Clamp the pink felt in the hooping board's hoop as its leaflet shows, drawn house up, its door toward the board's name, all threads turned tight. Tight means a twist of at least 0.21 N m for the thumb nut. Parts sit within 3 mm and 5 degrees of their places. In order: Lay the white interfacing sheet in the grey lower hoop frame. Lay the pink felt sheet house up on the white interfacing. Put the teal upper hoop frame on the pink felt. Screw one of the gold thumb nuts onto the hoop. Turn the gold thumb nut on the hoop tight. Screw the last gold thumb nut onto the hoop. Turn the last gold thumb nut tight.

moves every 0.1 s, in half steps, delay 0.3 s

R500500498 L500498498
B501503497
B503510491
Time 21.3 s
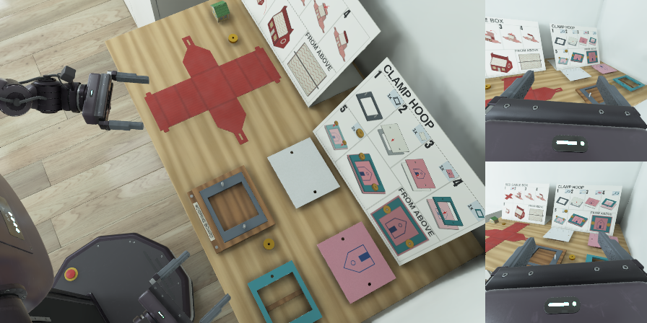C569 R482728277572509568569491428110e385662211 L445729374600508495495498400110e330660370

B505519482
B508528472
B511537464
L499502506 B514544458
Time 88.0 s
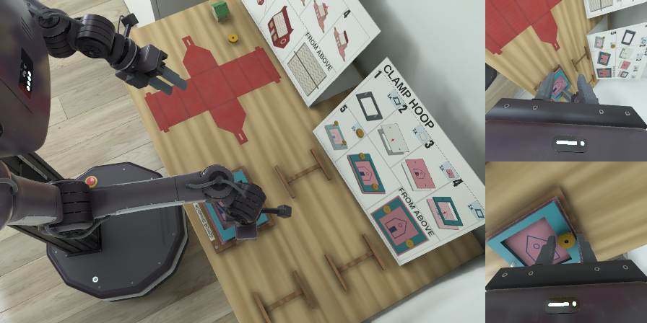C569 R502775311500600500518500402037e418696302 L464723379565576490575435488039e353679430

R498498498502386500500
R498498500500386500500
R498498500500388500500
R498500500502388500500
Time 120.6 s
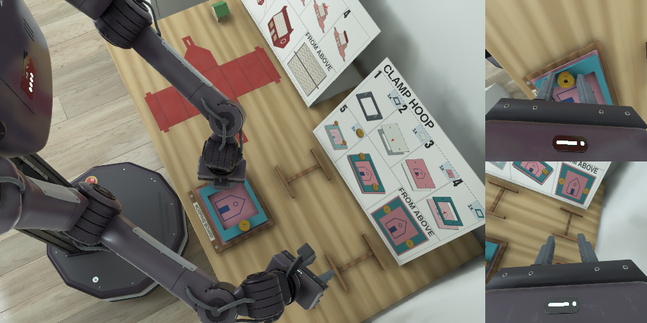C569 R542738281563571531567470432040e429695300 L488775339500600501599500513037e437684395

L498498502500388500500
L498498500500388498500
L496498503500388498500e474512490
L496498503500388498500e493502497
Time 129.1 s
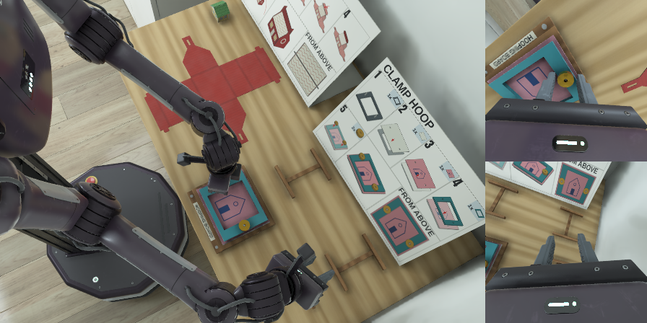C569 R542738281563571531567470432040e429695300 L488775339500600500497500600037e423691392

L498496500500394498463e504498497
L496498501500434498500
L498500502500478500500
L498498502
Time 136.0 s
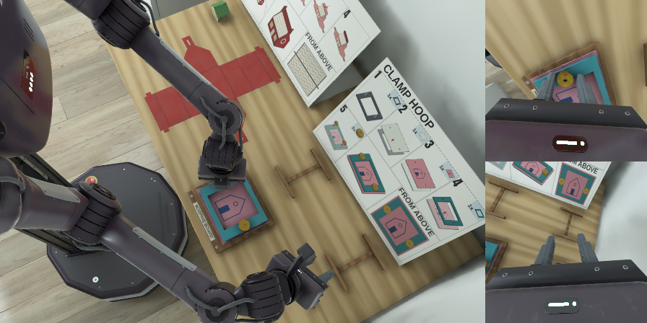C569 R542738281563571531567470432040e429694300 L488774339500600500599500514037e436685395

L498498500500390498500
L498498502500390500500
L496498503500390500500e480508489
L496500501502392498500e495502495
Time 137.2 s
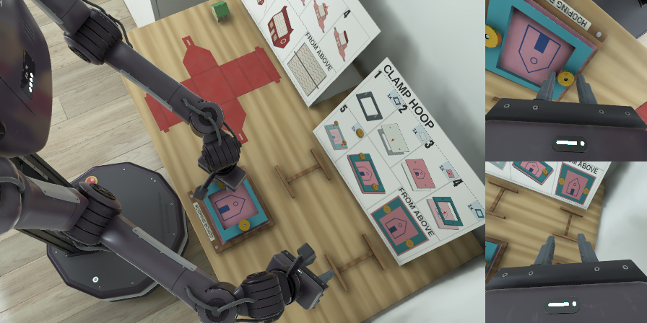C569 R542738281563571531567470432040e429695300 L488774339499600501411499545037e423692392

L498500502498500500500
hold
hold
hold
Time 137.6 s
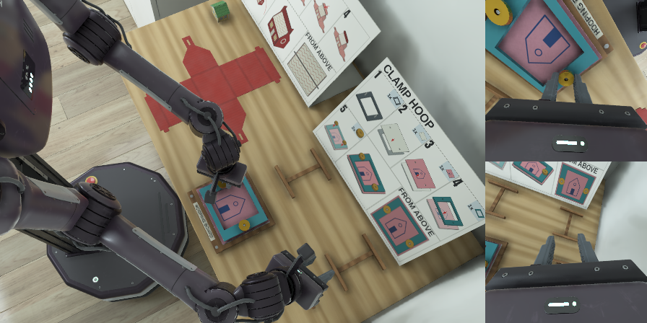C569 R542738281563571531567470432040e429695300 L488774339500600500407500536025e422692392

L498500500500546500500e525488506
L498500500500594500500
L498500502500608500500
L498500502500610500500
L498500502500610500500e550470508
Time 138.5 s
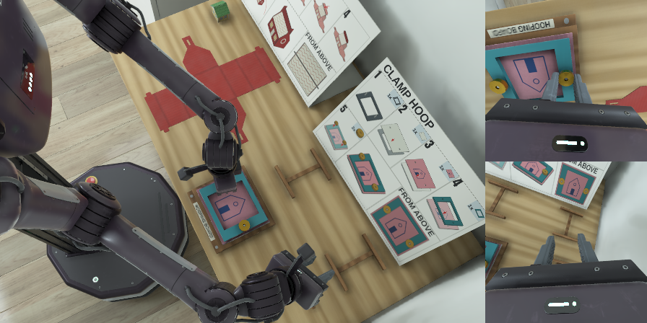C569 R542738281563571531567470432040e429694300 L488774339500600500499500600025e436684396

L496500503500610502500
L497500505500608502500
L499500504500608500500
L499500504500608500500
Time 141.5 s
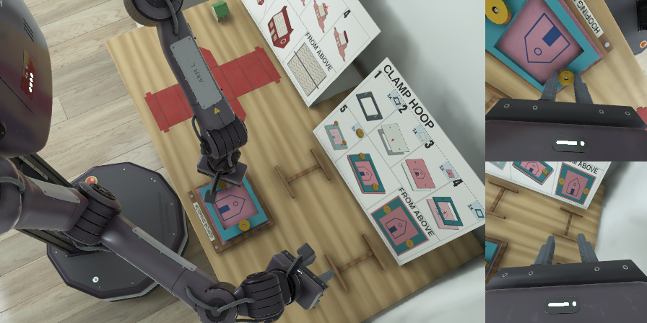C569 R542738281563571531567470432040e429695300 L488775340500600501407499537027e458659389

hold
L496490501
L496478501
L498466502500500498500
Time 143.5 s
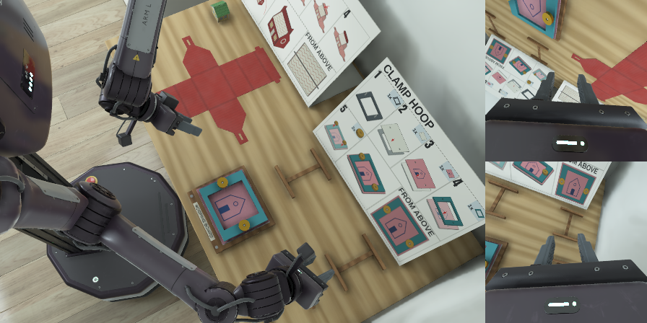C569 R542738281563571531567470432040e429695300 L472743364565576501448544573040e464643414

L494500501
hold
hold
hold
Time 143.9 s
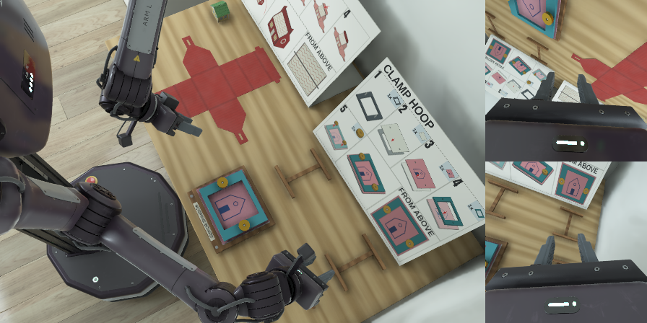C569 R542738281563571531567470432040e429695300 L472743364565576501448544573040e464644414

hold
hold
hold
hold
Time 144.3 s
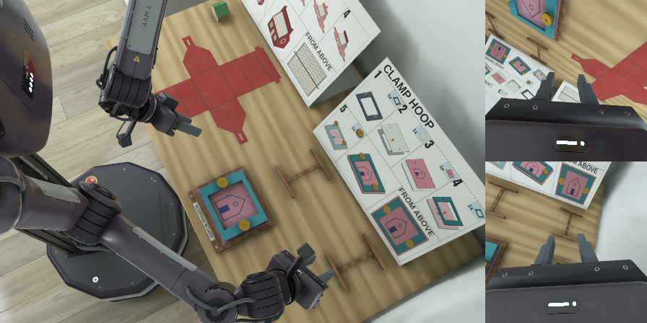C569 R542738281563571531567470432040e429695300 L472744364565576501448544573040e464644414

hold
hold
hold
hold
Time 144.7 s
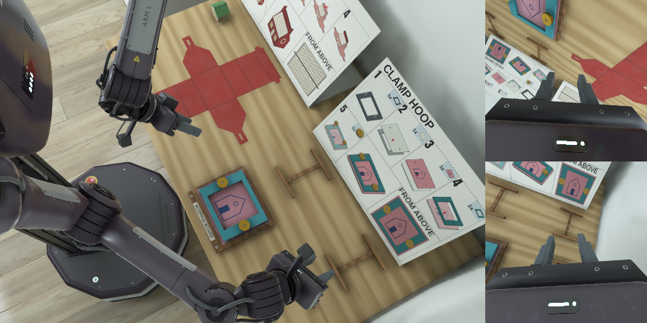C569 R542738281563571531567470432040e429695300 L472744364565576501448544573040e464644414

done
